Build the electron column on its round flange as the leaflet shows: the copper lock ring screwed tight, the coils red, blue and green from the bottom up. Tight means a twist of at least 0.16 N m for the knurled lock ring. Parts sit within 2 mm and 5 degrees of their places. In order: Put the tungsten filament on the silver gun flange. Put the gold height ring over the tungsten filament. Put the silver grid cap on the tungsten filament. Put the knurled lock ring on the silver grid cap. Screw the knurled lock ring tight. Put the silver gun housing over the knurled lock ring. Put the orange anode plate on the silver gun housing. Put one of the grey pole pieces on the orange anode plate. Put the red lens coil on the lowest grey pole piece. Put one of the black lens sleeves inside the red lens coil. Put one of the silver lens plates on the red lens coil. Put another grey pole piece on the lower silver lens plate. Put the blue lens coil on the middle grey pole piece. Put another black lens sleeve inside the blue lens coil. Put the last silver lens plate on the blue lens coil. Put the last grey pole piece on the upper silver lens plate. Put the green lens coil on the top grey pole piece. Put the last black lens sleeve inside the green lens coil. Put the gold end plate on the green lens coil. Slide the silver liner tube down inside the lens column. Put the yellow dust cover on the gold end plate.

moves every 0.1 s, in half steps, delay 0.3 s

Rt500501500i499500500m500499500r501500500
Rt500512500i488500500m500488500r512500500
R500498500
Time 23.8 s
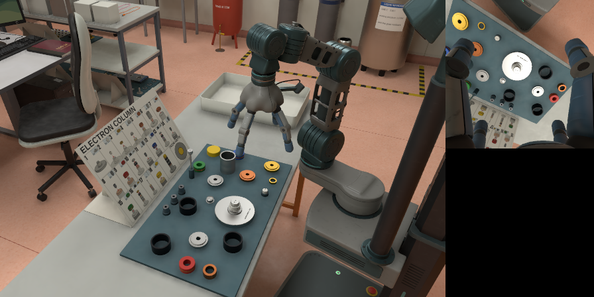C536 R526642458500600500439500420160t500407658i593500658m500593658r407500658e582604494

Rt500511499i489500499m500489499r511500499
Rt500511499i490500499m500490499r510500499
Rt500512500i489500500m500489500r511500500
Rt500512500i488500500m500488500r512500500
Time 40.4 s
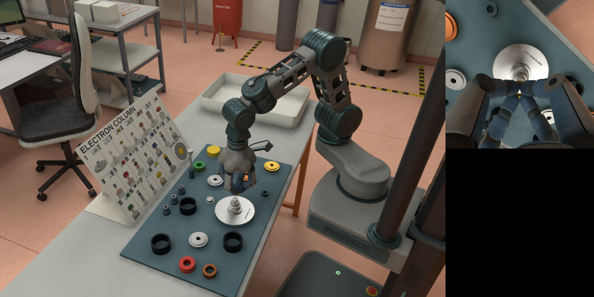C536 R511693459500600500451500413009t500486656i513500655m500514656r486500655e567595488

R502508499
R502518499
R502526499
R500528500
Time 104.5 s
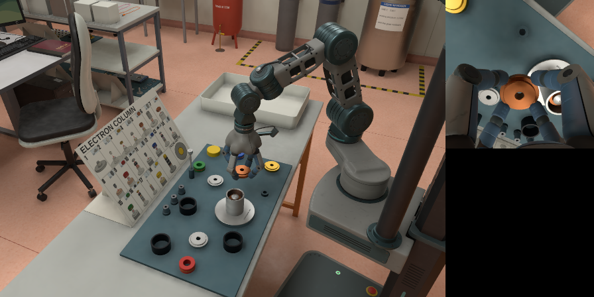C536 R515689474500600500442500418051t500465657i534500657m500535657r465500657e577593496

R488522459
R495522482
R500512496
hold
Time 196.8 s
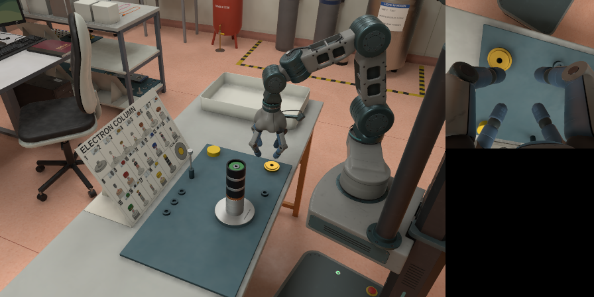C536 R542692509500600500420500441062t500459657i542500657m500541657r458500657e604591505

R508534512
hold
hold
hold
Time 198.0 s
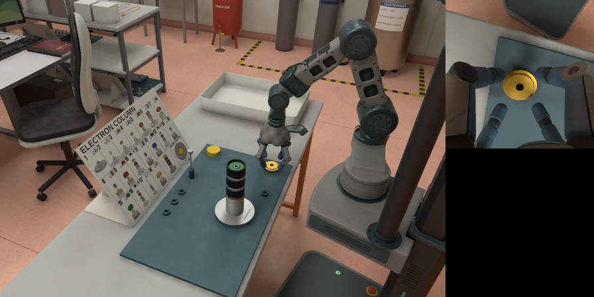C536 R547712516500600500420500441062t500459657i542500657m500541657r459500657e595595508

R500504500t500499500i497500500m500496500r504500500
Rt500499500i497500501m500501500r504500500
Ri497500501r499500500
Rt500501500i500500501m500499500r501500500
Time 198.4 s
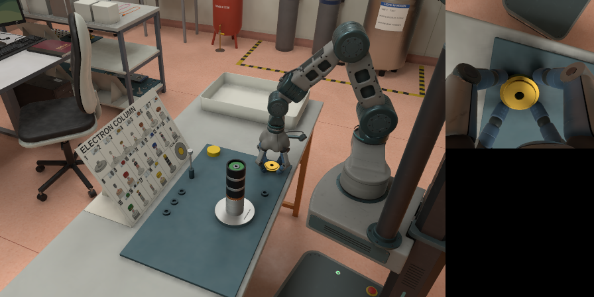C536 R547716516500600500419500441054t500464657i538500657m500537657r463500657e593596509

Rt500506499i493500498m500491498r508500498
Rt500510497i487500495m500484495r516500495
R500494500t500512496i482500493m500481493r520500493
R499478498
R494454492r518500493
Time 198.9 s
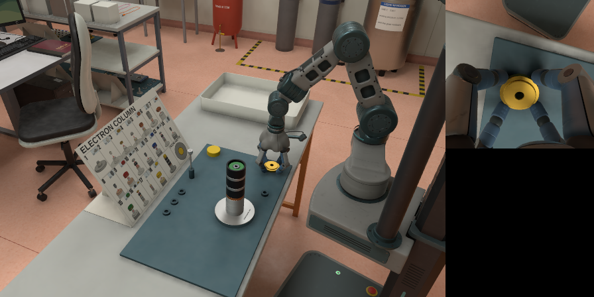C536 R547716516500600500419500441052t500464657i535500657m500535657r465500657e593596509

R488432481
R479418468
R473414456
R466414448
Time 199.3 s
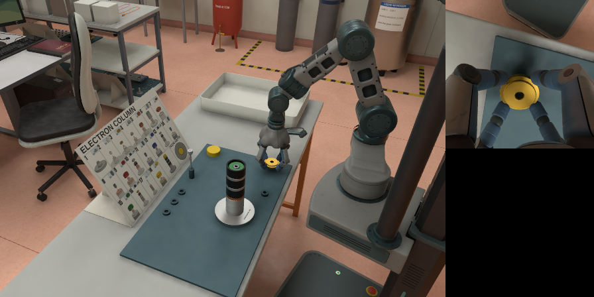C536 R546708514500600500419500441051t500465657i535500657m500535657r465500657e598593507

R464416442
R462420439
R461424437
R458426436
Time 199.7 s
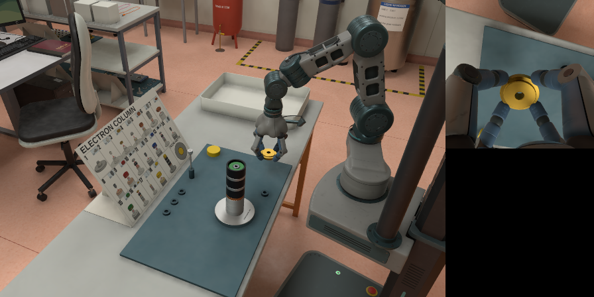C536 R540690504500600500419500441051t500465657i535500657m500535657r465500657e603590505

R456428432
R457432430
R457434430e462508483
R455438429
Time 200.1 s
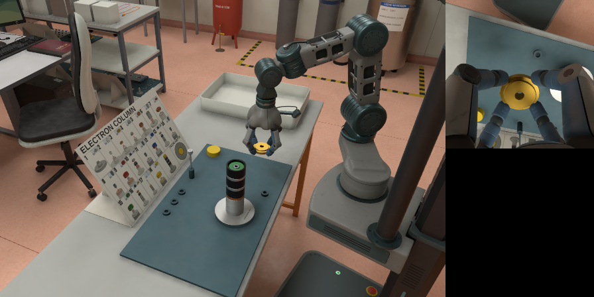C536 R531675491500600500419500441051t500465657i535500657m500535657r465500657e599589503

R455442426
R451450422
R451458422
R456478428
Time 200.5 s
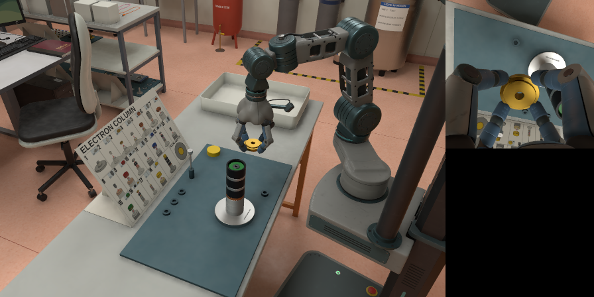C536 R522662476500600500419500441051t500465657i535500657m500535657r465500657e590590499

R464504442
R475522461
R488532481
R496528493
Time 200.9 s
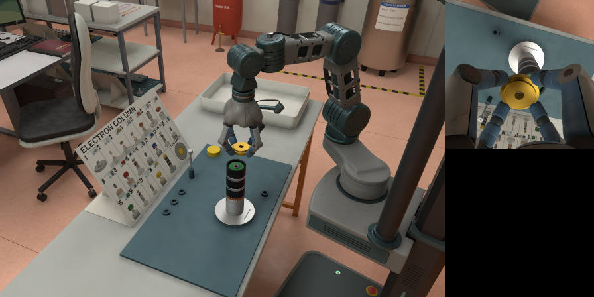C536 R513657461500600500419501441051t500465657i535500657m500535657r465500657e577592493

R499514498
hold
hold
hold
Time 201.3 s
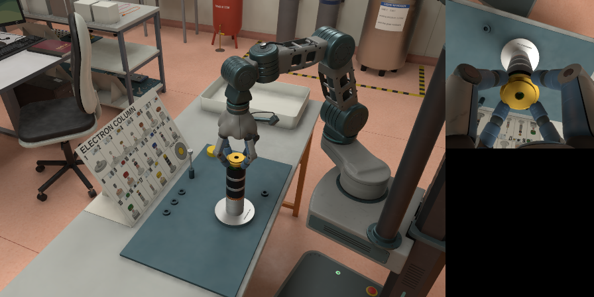C536 R511663459500600500419500441051t500465657i535500657m500535657r465500657e575594492

R501506502
R501514502
R501516502
R500512500
R500506500
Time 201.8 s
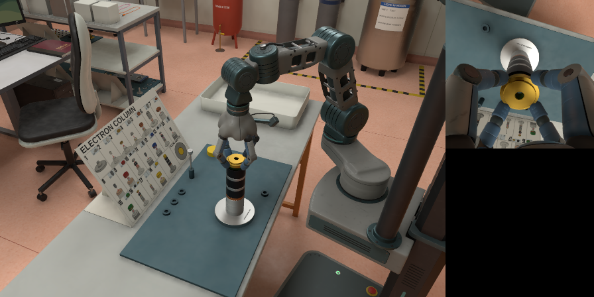C536 R511664459500600500420500441051t500465657i535500657m500535657r465500657e575594492

hold
hold
R500502500t500505498i492500497m501491497r509500497
Rt500499500i499500500m500499500r499500500
R500500500t500498500i502500500m500502500r498500500
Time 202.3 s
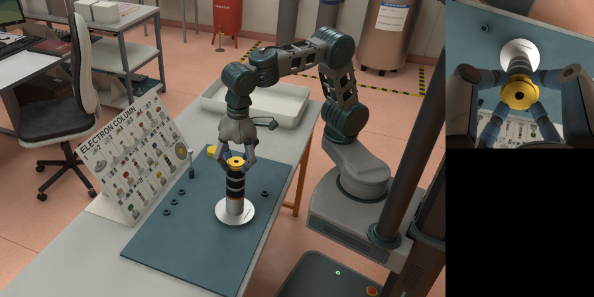C536 R511666459500600500420500441053t500464657i536500657m500536657r464500657e575594492

Rt500496500i504500500m500504500r496500500
Ri504500500m500504500
Rr497500500
Rt500499500i502500500m500502500r498500500
Rt500499500m500502500r498500500
R500490500i501500500
R500472500
R496456506t500511500i489500500m500489500r512500500
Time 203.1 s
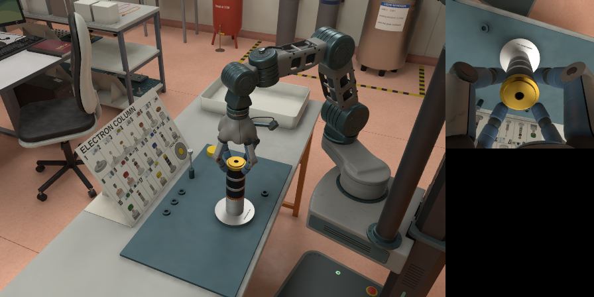C536 R511666459500600500420500441061t500460657i540500657m500540657r459500657e575594492

R488450515r512500500
R469458536t500511500i489500500m500488500r512500500
R450478560t500510500i489500500m500489500r511500500
R437502575t500502499i495500498m500495498r505500498
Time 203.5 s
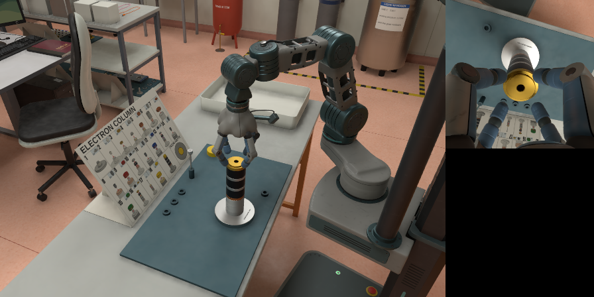C536 R510658460500600500420500441047t500468657i533500657m500534657r467500657e574593492

R431520580t500503500i497500500m500497500r504500500e455522517
R429530581t500502500i497500499m500497499r503500499e450530517
R429538581t500507498i491500497m500490497r510500497
R431544580t500499500i500500501m500499500r501500500
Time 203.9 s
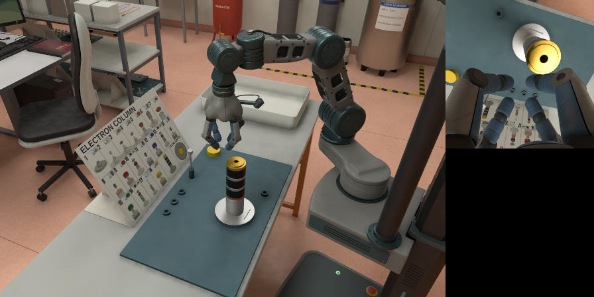C536 R498657474500600500420500441032t500474657i525500656m500525656r476500657e567596495

R434550577t500503499i495500498m500495498r506500498
R436554573t500499502i502500502m500503502r497500502
R439556569t500502499i497500499m500497499r503500499
R450554557t500506497i491500496m500490496r509500496
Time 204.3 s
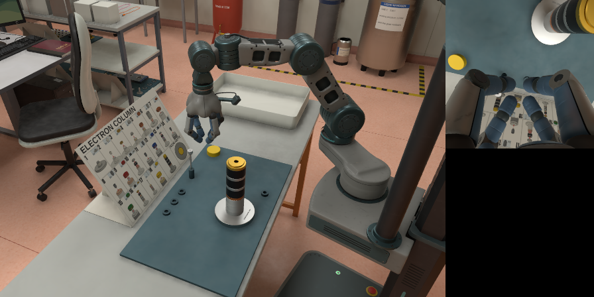C536 R484666491501600500420500441024t500478656i521500656m500520655r481500656e555602499

R469548536t500501500i499500500m500500501r501500500
R484532517t500502500i497500499m500497499r503500499
R494514505t500496503i507500504m500507504r492500504
Ri506500503
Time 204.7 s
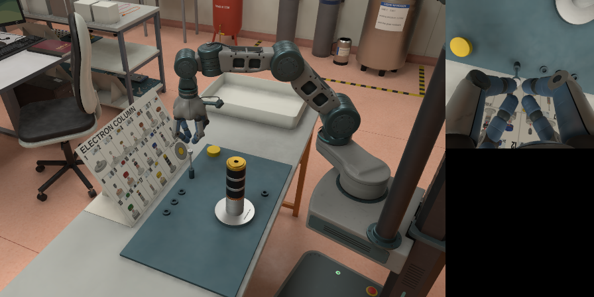C536 R474677503501600500420500441014t500482655i515500654m500515654r486500654e546609503

hold
Rm500503501
R500502500
R500514500
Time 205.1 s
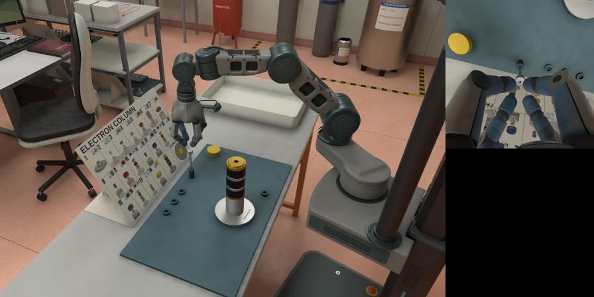C536 R473679504500600500420500441024t500478658i521500657m500521657r479500657e545609503

R501528497
R501536497e501516502
R500538500t500505500i495500500m500494500r505500500
R501532502
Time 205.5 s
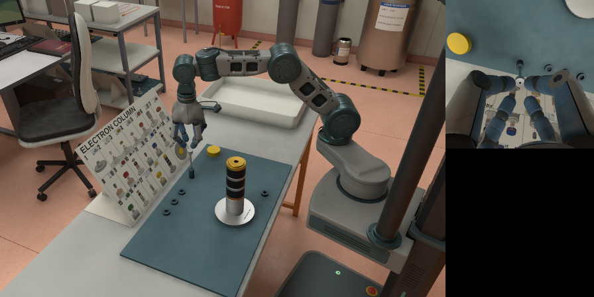C536 R473682504500600500420500441025t500478658i522500657m500522658r478500658e545610503

R500524500t500506500i495500500m500494500r506500500
Rt500506500i495500500m500494500r506500500
R500504500t500501499i499500499m500498499r501500499
R500502500t500504498i494500497m500492496r506500497
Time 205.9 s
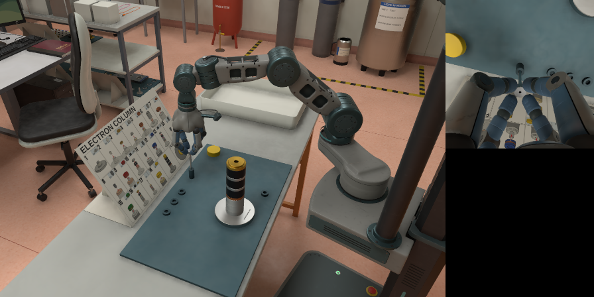C536 R473688504500600500420500441016t500483658i518500658m500518658r483500658e545613503

Rt500508495i488500493m500486492r512500493
Rt500510494i485500492m500483491r516500491
Rm500484491r515500492
hold
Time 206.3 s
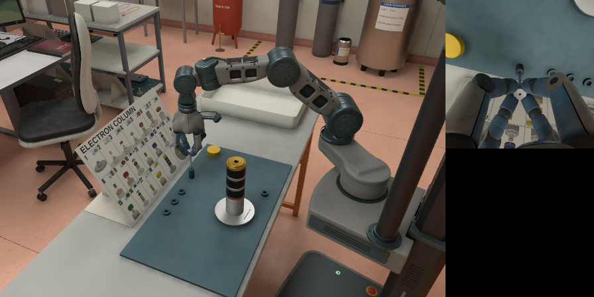C536 R473689504500600500420500441013t500484658i517500657m500516658r484500657e545613503

R500490500t500509496r514500493
R500474500m500485492
R500450500
R500430500
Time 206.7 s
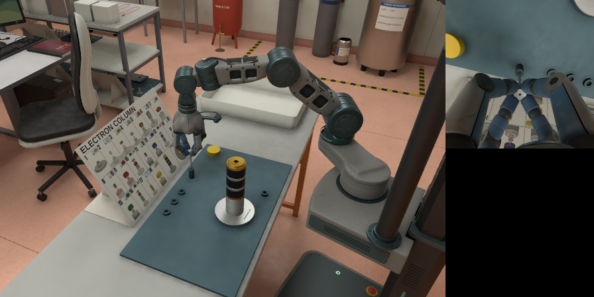C536 R473688504500600500420500441012t500484657i516500657m500516657r485500657e545613503

R503422496
R510426488
R521430476
R535428459
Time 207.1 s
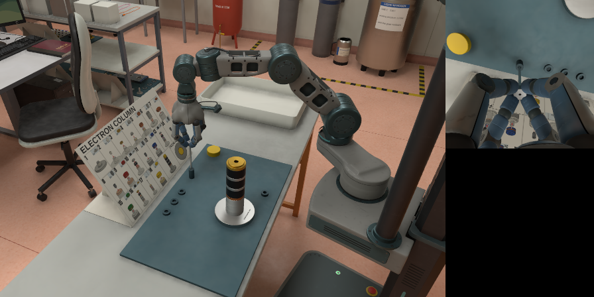C536 R473675503500600500420500441012t500484657i516500657m500516657r485500657e546609503

R548424444
R554422439
R554424439
R555428436e547436460
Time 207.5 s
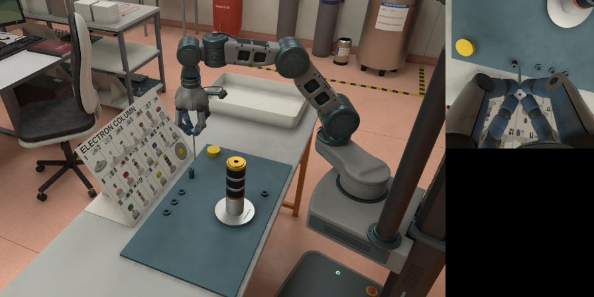C536 R480660495499600500419500441012t500484657i516500657m500516657r485500657e552602500

R557428435e548438458
R557430428
R560432433
R559432436
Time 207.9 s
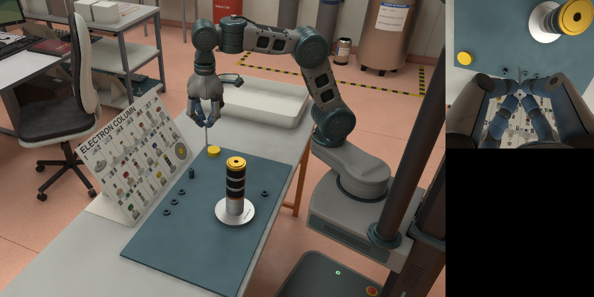C536 R491645482499600500420499441012t500484657i516500657m500516657r485500657e562591493

R557436431
R555442431
R548460444
R534482460
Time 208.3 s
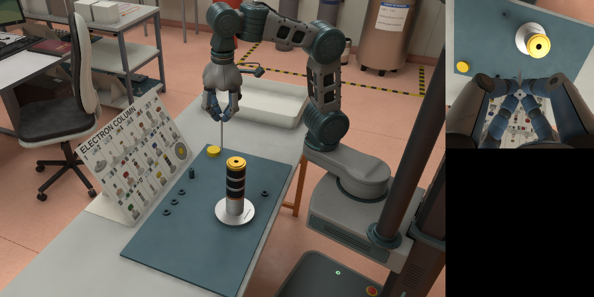C536 R503631468499600500419499441012t500484657i516500657m500516657r485500657e569589489

R519498477
hold
R501502497
hold
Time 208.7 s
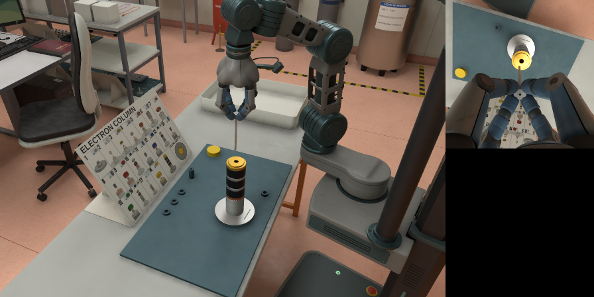C536 R511625459500600500419500441012t500484657i516500657m500516657r485500657e571588487

hold
R501510497
R501522497
R499528498
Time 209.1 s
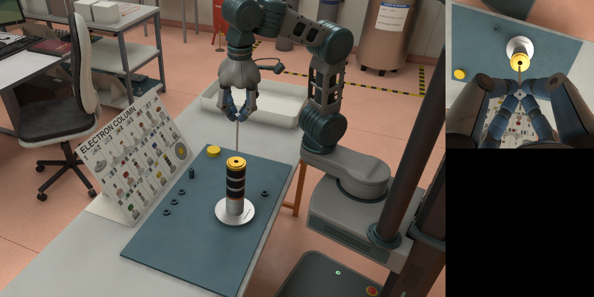C536 R511626459500600500420500441012t500484657i516500657m500516657r485500657e571588487

R500530500
R501532502
R500532500
R500532500
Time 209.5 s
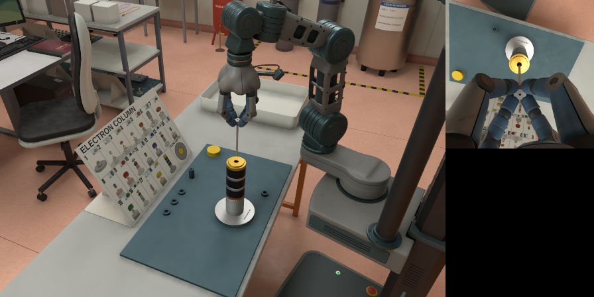C536 R511631458500600500419500441012t500484657i516500657m500516657r485500657e573588488

R500532500
R501526502
R500520500
hold
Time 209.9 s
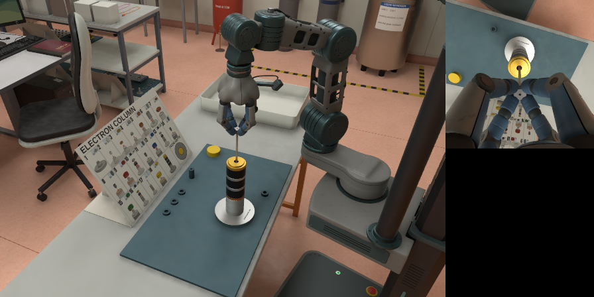C536 R511638458500600500420500441012t500484657i516500657m500516657r485500657e574588489

R500504500
hold
hold
hold
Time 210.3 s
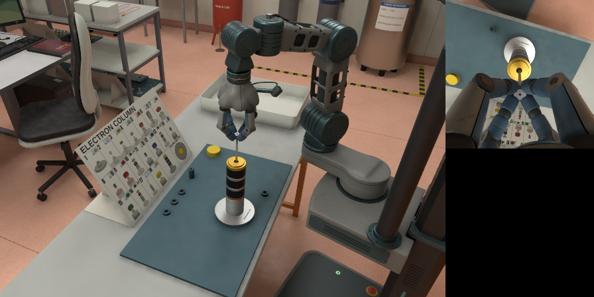C536 R511641458500600500420500441012t500484657i516500657m500516657r485500657e575588490

R500510500
R501522502
R501536502
R500544500
R500552500
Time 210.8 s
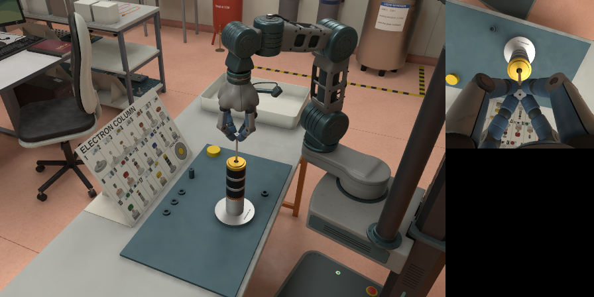C536 R511642458500600500420500441012t500484657i516500657m500516657r485500657e575588490

R500556500
R500554500
R500546500m501484492
R501534502
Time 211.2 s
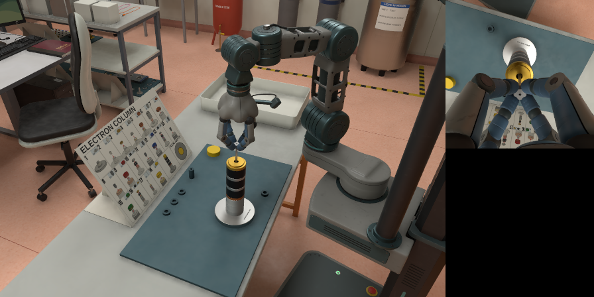C536 R511652459500600500419500441012t500484657i516500657m500516657r485500657e575588491

R501522502
R500512500
hold
hold
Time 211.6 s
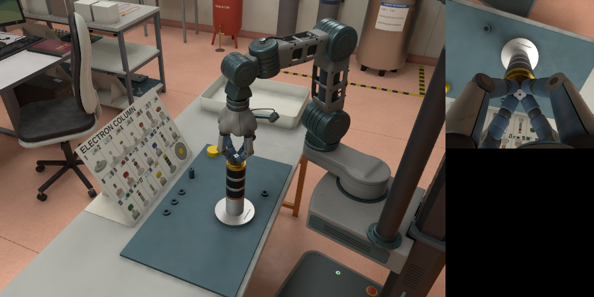C536 R511661459500600500420500441012t500484657i516500657m500516657r485500657e575588491

hold
Rt500505498i493500497m501492496r507500497
Rt500499500i501500500m500499500r501500500
Rt500498500i502500500m500502500r498500500
R500502500t500496500i504500500m500504500r496500500
Rt500490500i510500500m500512500r489500500
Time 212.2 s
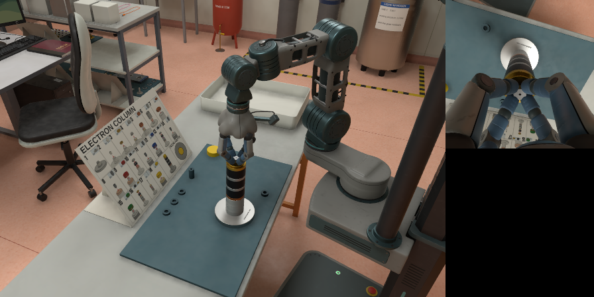C536 R511662459500600500420500441013t500484657i517500657m500516657r484500657e575588491

Rt500480499i521500500m500525499r475500499
Rt500476499i520500500m500527499r473500499
Rt500487500i511500500m500514500r484500500
Rt500497501m500502500r497500500
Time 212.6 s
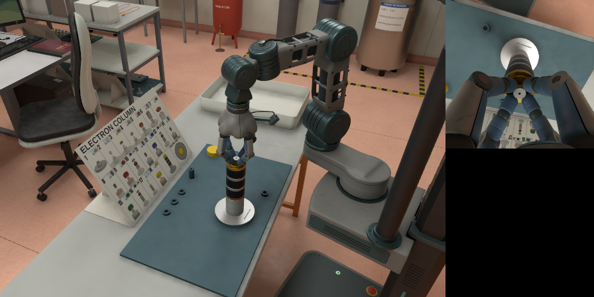C536 R511662459500600500420500441027t500476657i524500657m500523657r478500657e575588491

Rt500503501m500497501r503500501
hold
Rt500501500r502500500
R500490500m500499500
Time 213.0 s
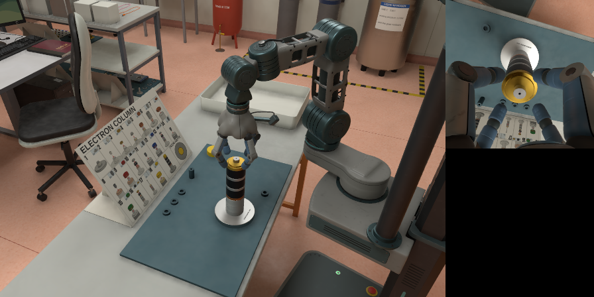C536 R511662459500600500420500441062t500460657i539500657m500541657r458500657e575588491

R501472502r501500500
R498460510
R495456525
R488472551
